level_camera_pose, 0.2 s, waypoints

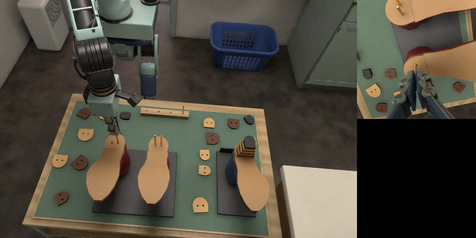R -158 677 439, 0 100 0, -4 0 -100, 3. Base. Camera 932, 4 82 58, 100 -5 0
R461669360500600500496500400003 B500500500

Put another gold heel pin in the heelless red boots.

R461671360500600500496500400000
